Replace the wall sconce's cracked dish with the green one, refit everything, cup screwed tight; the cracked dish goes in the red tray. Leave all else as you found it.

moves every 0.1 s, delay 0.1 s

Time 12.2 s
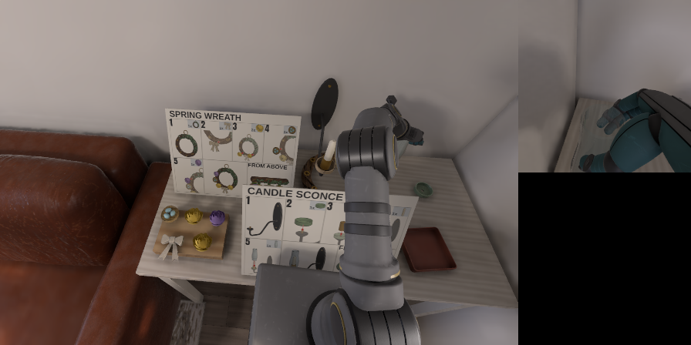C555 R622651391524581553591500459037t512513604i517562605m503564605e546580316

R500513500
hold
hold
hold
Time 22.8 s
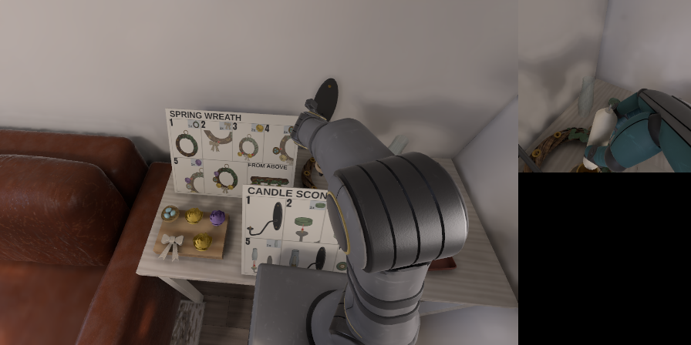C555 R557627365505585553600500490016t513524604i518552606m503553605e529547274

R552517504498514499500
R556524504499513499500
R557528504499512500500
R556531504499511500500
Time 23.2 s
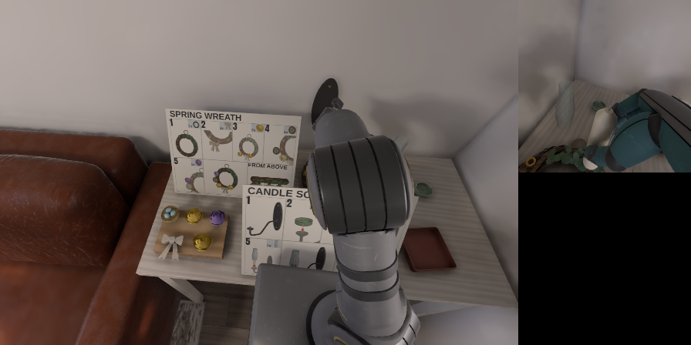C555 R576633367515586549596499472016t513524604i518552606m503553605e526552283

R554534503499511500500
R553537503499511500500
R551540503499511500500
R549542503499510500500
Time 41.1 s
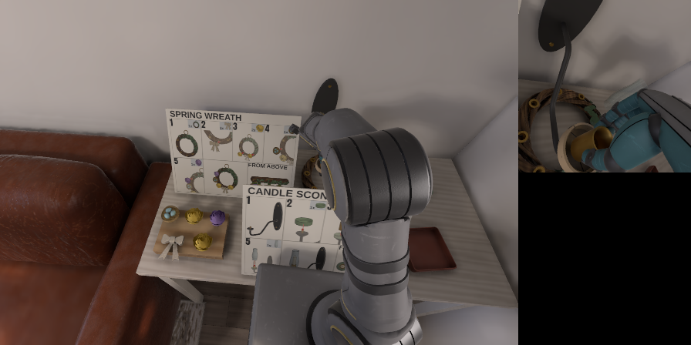C555 R553645366500600500576500565023t513519605i517555605m503555605e532551285

R500500500500458501500
R500500500501470500500
R501500500500476500500
R501500500500477500500
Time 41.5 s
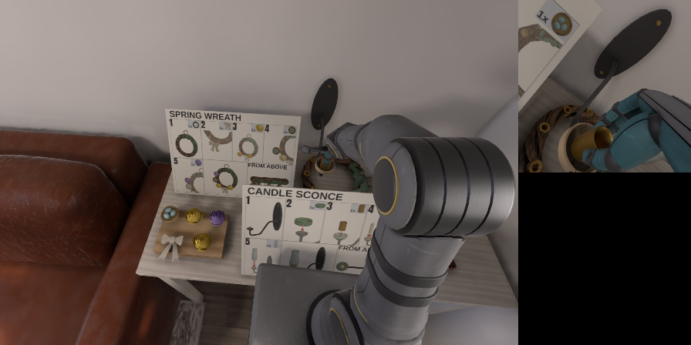C555 R553645366500600499526501596023t513520605i517555606m503556605e543548280

R501500500500477501500e535503498
R500501500500476501500
R500501500500471501500
R500500500500467501500e551514498
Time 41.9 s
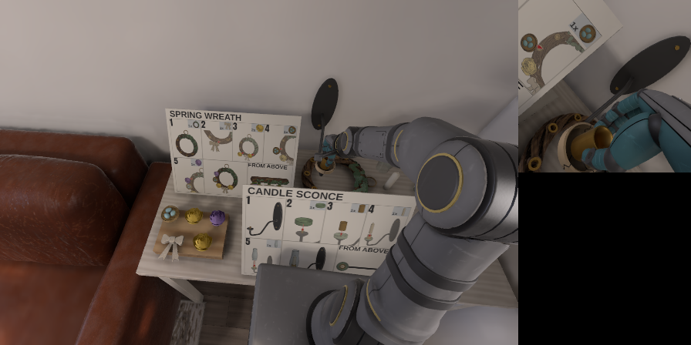C555 R553645366500600500497500600023t513520605i518555606m503556605e555548279

R500499500500464501500
R500500500500458501500
R500499500500446501500e555536511
R500499500500436501500
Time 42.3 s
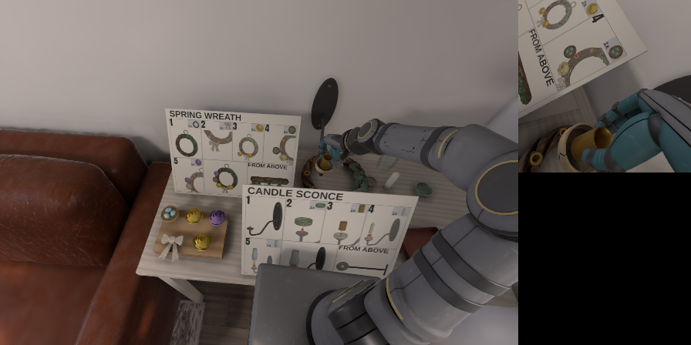C555 R552645366501600500446501584023t513520605i517555606m503555605e578558280

R501499500500431501500
R501500499500430501500
R501500499500430501500t499517495m501496499
R501500500500430500500
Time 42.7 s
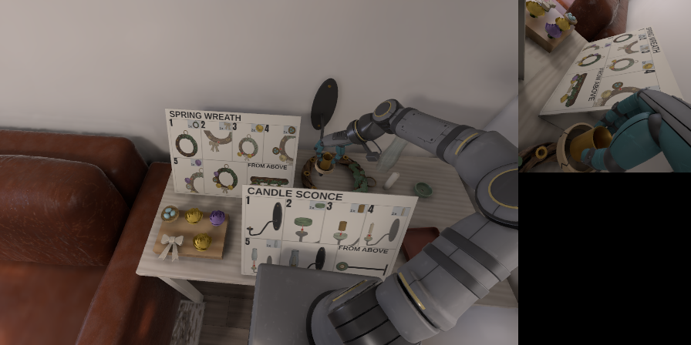C555 R552645365500600500403500524023t514519605i518555606m503555605e588571289

R501500500500430499500
R501500500499441499500
R500500500499464499500
hold
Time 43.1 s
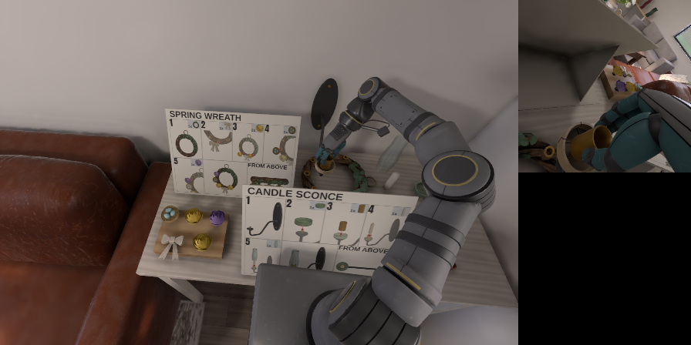C555 R553645365499600501418499442023t514520604i518555606m504556606e581585306

hold
hold
Rt499509498i500493498m500497499
Rt500501500i500499500m500499500
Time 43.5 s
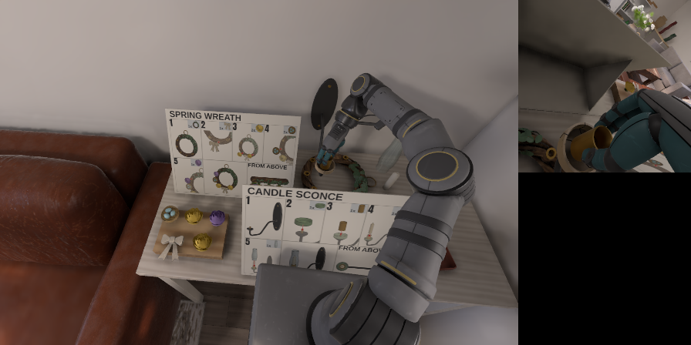C555 R553645365499600500426499433023t514520604i518555606m504556606e579587308

Rt500499500i500501500m500501500
Rt500499500i500502500m500502500
Rt500499500i500502500m500503500
Rt500498500i500503500m500503500
Rt499494500i500507500m500507500
Rt499495500
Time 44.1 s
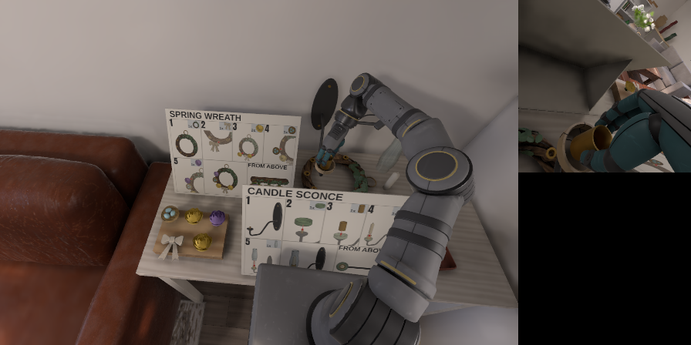C555 R553645365500600500426500433029t514517605i518558606m504559606e579587308

Rt499498500m500504500
Rt499501500
R500500500500511500500
R500500500500534500500
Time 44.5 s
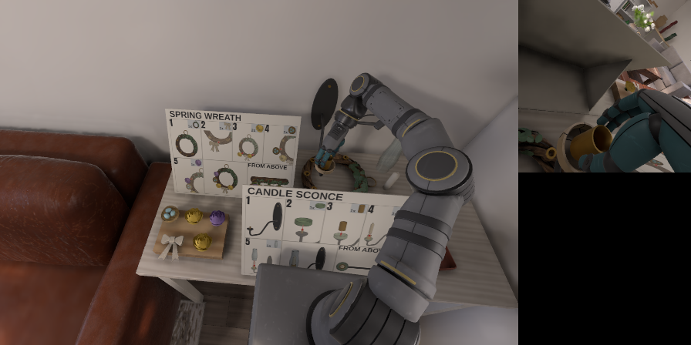C555 R553645365500600500426500433038t513513605i518565606m504565606e579587308

R500499500500556500500
R500498500500568500500
R500498500500571501500
R500499501500571501500
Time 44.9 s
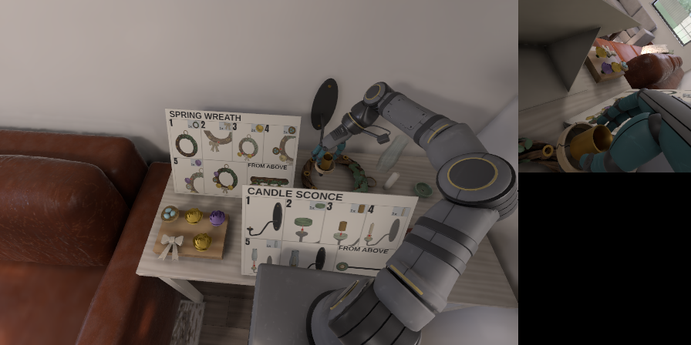C555 R552645365501600500401501484038t513514605i518565606m504565606e586578297

R500500501500570501500
R500500501500570501500
R501500500500565500500
R502500500500555500500
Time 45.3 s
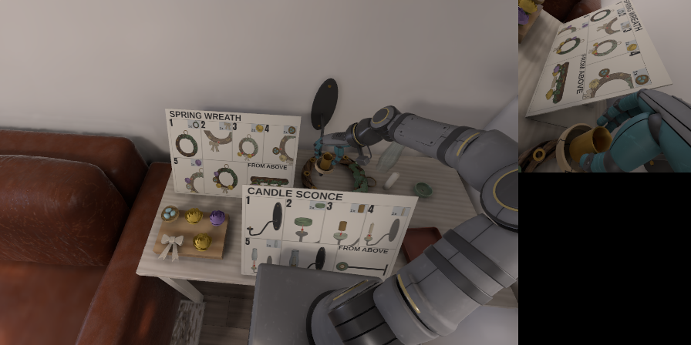C555 R552645366500600499426500567038t513514605i518565606m504565606e582561282

R501500500500544500500
R501500500500538500500
R501499501501534499500e450486500
R501498501501529499500
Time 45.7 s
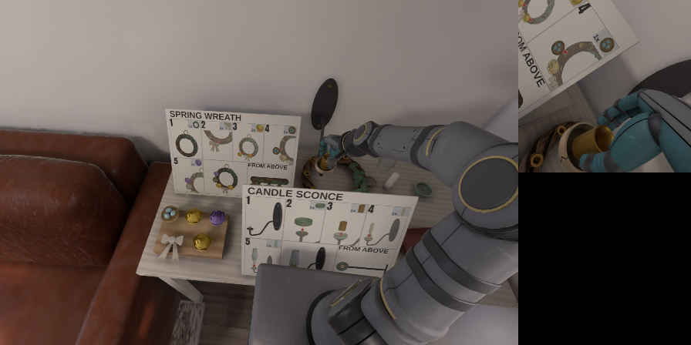C555 R553645366499600499479501598038t513514605i518565606m504565606e563550280

R500498501501524500500
R500498501500522500500
R501499501500522499500e467499502
R501499501500522499500
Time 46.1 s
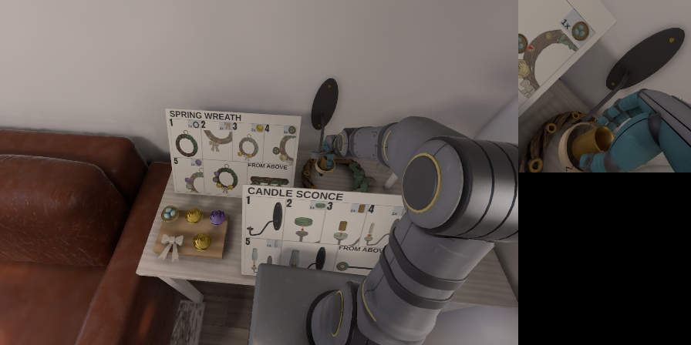C555 R553645366499600500513500599038t513514605i518565606m504565606e548547280

R502499500500526499500
R502499501500536500500e469506506
R502499501500546499500
R502499501500555499500
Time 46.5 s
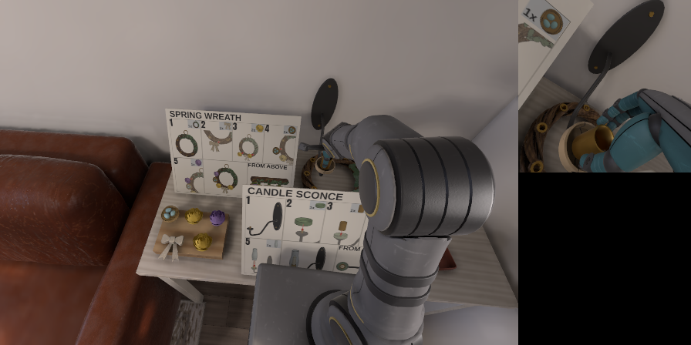C555 R553645366499600500545501589038t513514605i518565606m504565606e537548281

R502499501500563499500
R501500500499568499500
R501501499499570500500
R499502498499570500500
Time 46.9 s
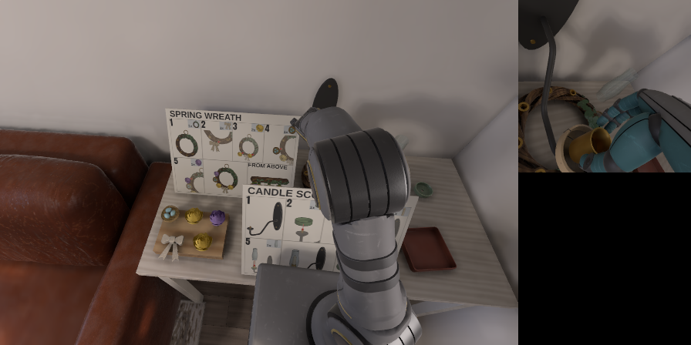C555 R554644366500600501594500533038t513514605i518565606m504565606e526555289

R499502498499570500500
R499502498499571501500
R500502499499570501500t500501500i500497500m500498500
R500502499499555502500t500506500i500493500m500494500
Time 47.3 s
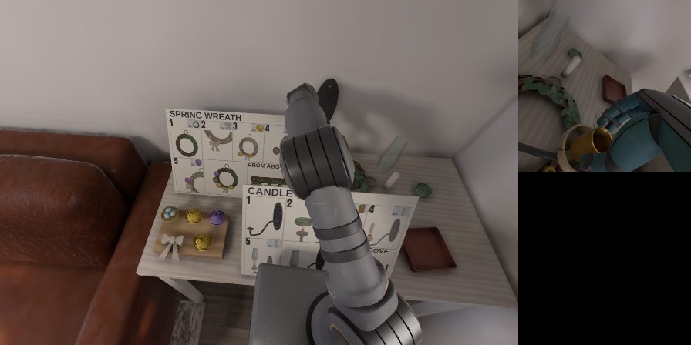C555 R554644366501600501585500447038t513514605i518565606m504565606e522569304

R500502499498530502500
Rt500505500i500492500m500494500
R500501499499502501500t500505500i500492500m500494500
Rt500500499i500498499m500494499
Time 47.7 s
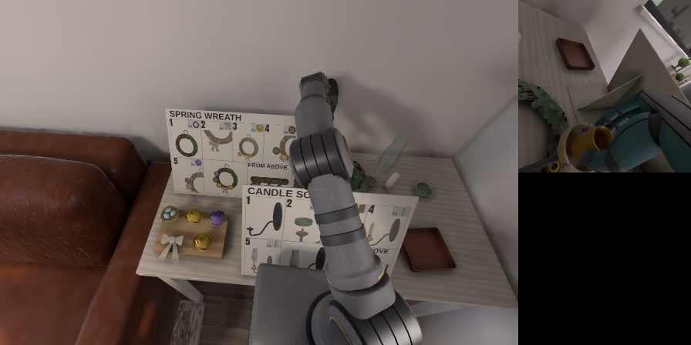C555 R553644365500600500550500413027t513519605i518558606m504559606e527578312

Rt500502499i499495498m500499499
Rt501509498i499492498m500498499
Rt501516496i499488497m500496498
Rt501519495i499486496m500494498
hold
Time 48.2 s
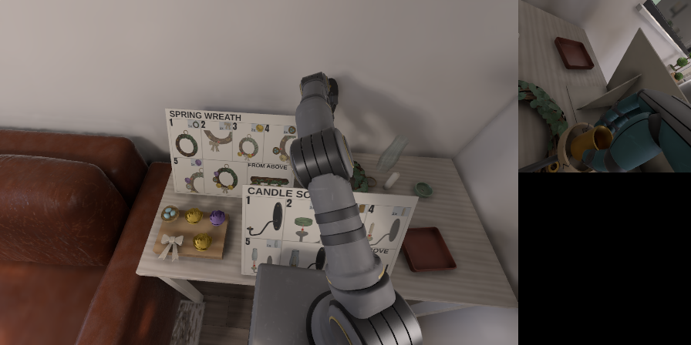C555 R553645365500600500550500413023t513520604i518556606m504556605e527578312

R501499500501484501500
R501499500501460501500t502517496
R500499501501440500500
R500499501500432499500
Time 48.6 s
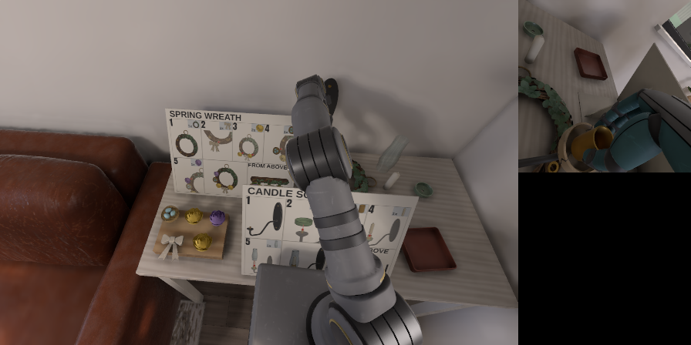C555 R554645365499600500573501432023t513520604i518555606m504556605e525574309

R500499501500430499500
R500499501500429500500
R500499501500429500500
R500499501500430500500
